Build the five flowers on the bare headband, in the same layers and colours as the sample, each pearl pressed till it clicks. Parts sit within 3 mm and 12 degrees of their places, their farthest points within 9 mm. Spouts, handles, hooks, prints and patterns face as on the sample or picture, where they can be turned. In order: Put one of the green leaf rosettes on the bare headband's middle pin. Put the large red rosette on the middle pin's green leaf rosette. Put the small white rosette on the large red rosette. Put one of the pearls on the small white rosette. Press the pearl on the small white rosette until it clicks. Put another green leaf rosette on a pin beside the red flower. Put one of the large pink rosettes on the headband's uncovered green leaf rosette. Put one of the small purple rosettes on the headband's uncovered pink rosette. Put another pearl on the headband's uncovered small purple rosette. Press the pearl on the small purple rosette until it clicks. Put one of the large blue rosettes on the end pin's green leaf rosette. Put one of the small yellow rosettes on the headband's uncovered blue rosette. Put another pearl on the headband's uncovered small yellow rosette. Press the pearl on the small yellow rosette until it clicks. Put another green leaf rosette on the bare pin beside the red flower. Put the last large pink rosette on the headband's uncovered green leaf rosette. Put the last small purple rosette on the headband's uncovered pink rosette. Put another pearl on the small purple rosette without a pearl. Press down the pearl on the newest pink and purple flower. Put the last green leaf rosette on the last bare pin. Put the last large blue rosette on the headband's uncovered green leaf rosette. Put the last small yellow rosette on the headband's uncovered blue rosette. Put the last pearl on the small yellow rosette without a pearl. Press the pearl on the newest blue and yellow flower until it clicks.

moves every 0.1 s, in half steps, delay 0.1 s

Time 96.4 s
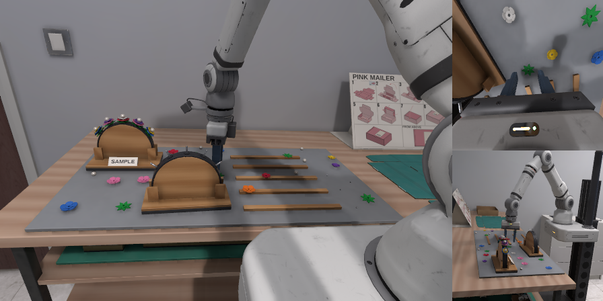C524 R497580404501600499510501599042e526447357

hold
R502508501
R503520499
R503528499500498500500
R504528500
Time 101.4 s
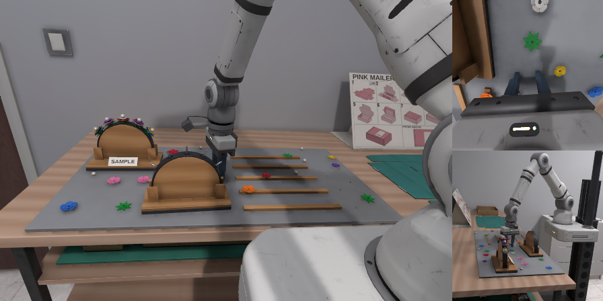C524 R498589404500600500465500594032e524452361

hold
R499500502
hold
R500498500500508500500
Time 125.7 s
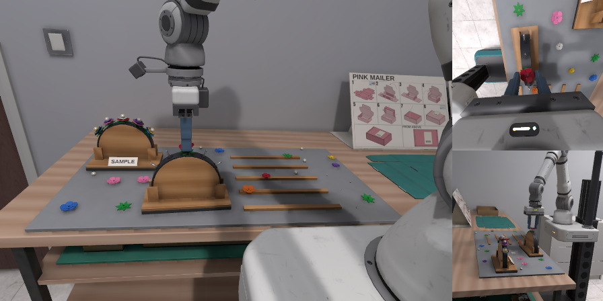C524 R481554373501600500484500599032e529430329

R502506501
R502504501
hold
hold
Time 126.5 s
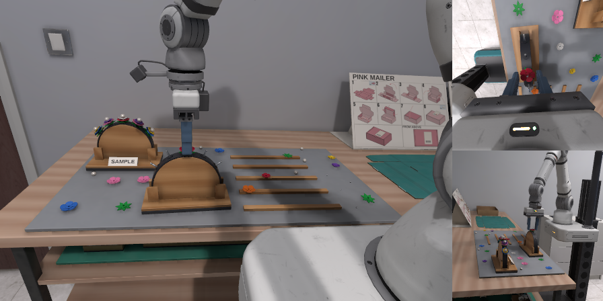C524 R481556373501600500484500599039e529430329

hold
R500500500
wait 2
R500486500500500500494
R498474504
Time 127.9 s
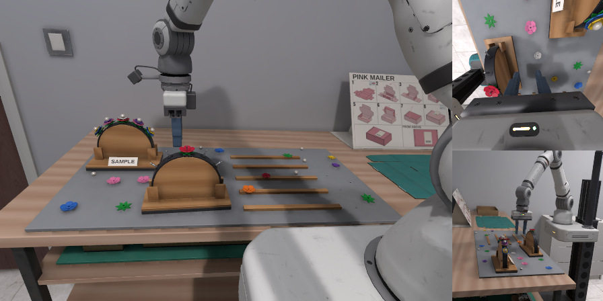C524 R472562394502600500488501599033e520440342

R485584533501512503500
R491576520502510501500
R496558509502510501500
R498540504499508502500
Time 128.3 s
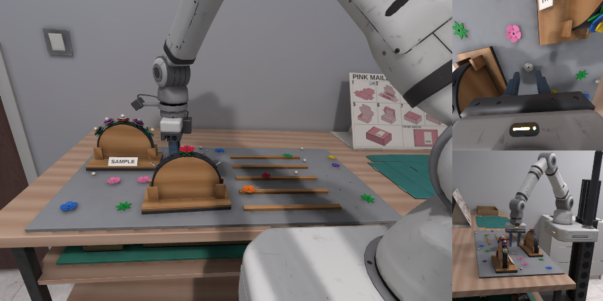C524 R469580400501600500496500600033e512452353

R502520501
hold
hold
hold
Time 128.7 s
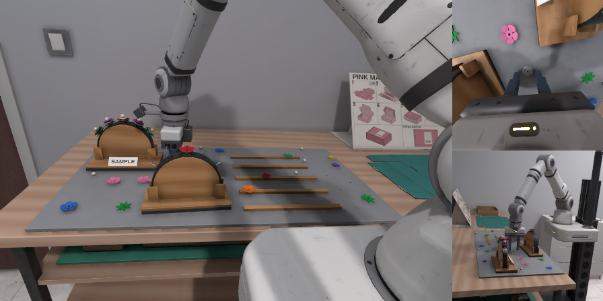C524 R469583401500600499499501600033e511455355

R500506500500502500500
R498514499
R498520499
R500520500
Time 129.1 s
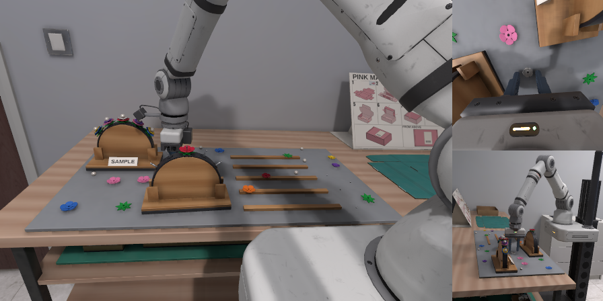C524 R469585401500600499500501600033e510456355

R500516500
R500512500
hold
hold
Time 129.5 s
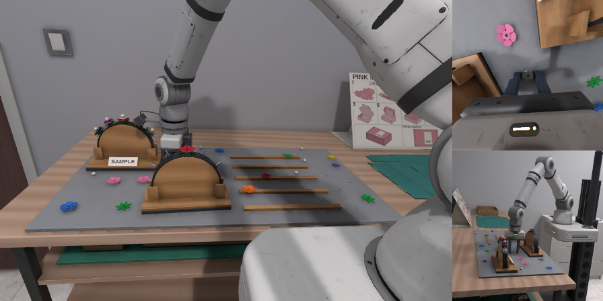C524 R469589401500600499500501600033e509458357

hold
R500500500500502500490
hold
hold
hold
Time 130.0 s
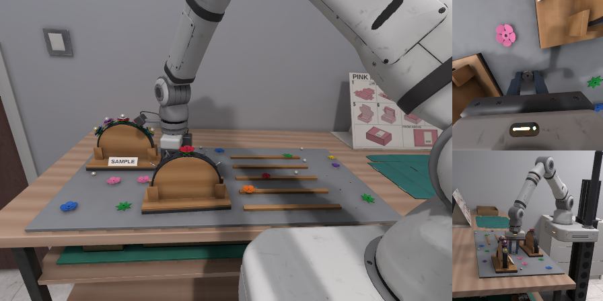C524 R469589401500600499500501600024e509459357

hold
hold
R500488500
R501470498500498500500
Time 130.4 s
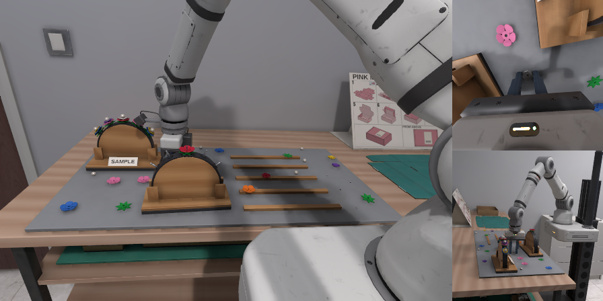C524 R469589401500600499500501600023e509458357

R502446495501496498500
R504426491501494498500
R508412482500494500500
R514408469500494500500
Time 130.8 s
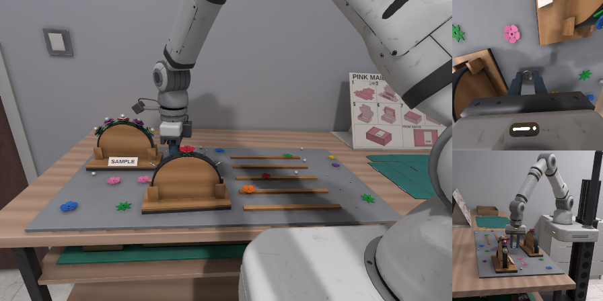C524 R469578400501600500498500600023e512452353

R517410457499492497500
R521414448499492497500
R526422442499492497500
R529428436499492497500
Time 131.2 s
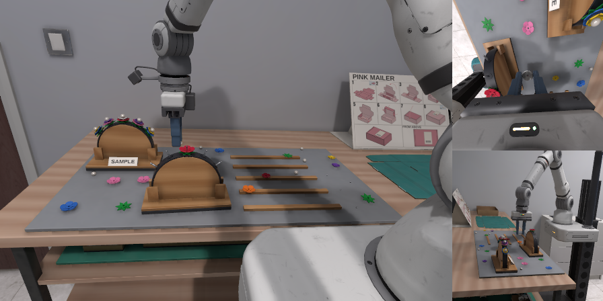C524 R473558391502600500492500600023e521439341

R527442435499492497500
R525456439499492497500
R520478454498494499500
R513496471498496499500
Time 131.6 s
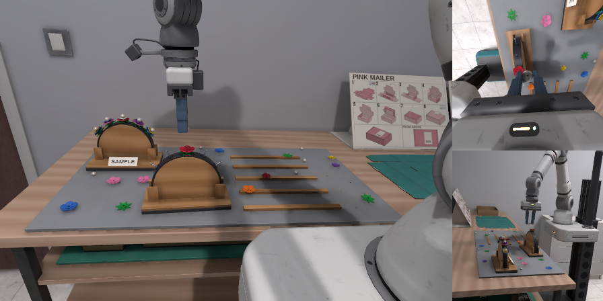C524 R479545377503600500486501599023e531429328

R506504487
R502506496
hold
R500502500500498500500
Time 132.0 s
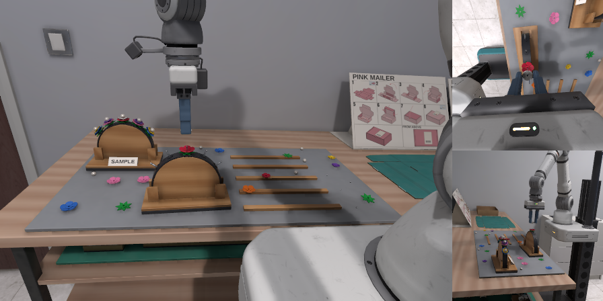C524 R480545373503600499484501599023e532428326

hold
hold
R500512500
R500524500
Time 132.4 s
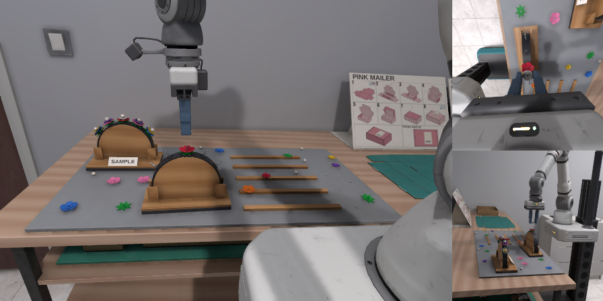C524 R480545373503600499484501599023e532428326

R500526500499500502500
R500522500
R502516501
R500510500
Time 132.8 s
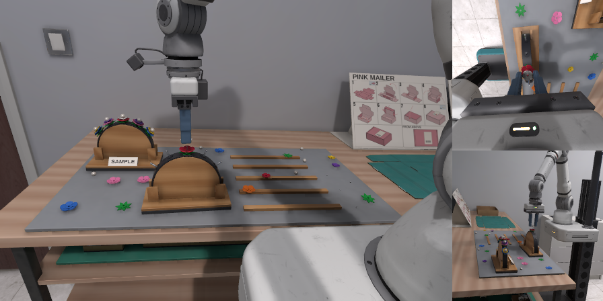C524 R480551373503600499484502599023e530429328

R500506500
hold
R500502500
R500502500
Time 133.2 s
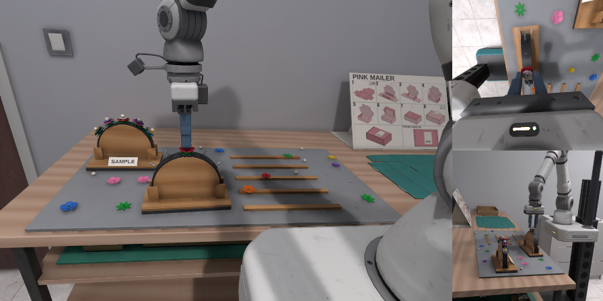C524 R480552373503600499484502599023e529430329

R500504500
hold
R500502500
R500502500
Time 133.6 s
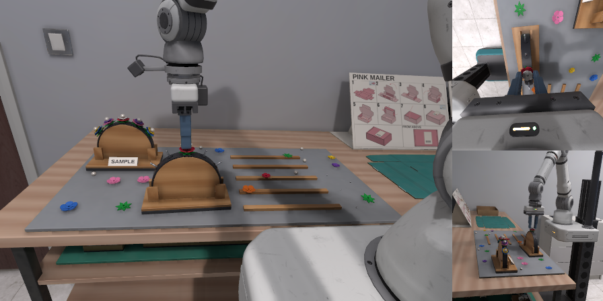C524 R480553373503600499484502599023e529430329

hold
R500502500
hold
hold
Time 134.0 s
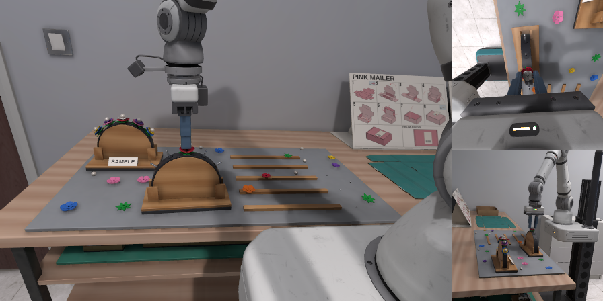C524 R480553373503600499484501599023e529430329

R500504500
R500506500
R500508500
R500510500
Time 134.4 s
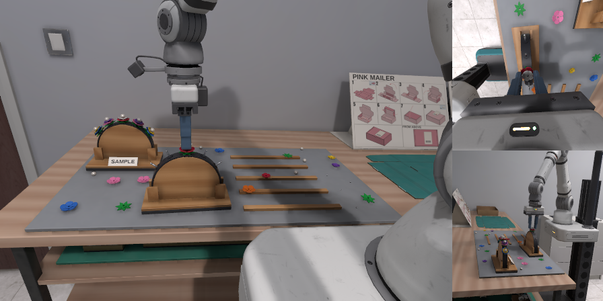C524 R480553373503600499484501599024e529430329

hold
hold
hold
hold
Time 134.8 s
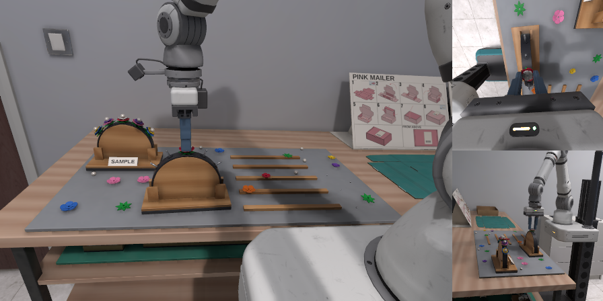C524 R480555373503600499484502599023e528430330

R500500500498500499506
hold
hold
hold
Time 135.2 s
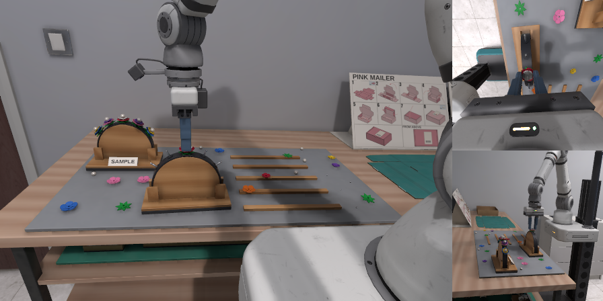C524 R480555373503600498484502599024e528431330

hold
hold
R500486500500500500492
R500476504
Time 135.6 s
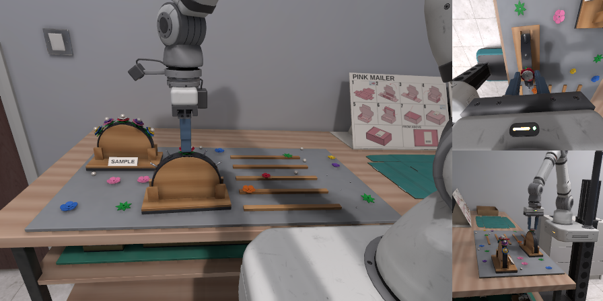C524 R480554373503600498484502599029e528431330

R501482527501502503500
R500498553
R501514577500502500500
R501526590
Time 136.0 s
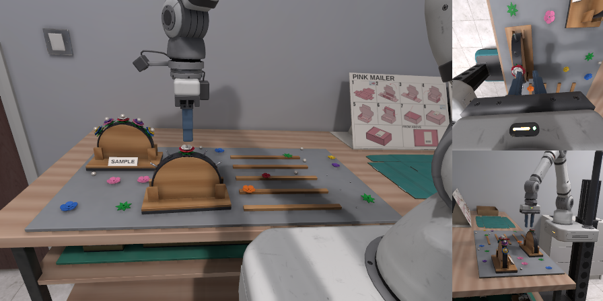C524 R480552381502600498485502599021e529431331

R501532595500502500500
R502534593502502501500
R500536592502502501500
R501538590502502501500
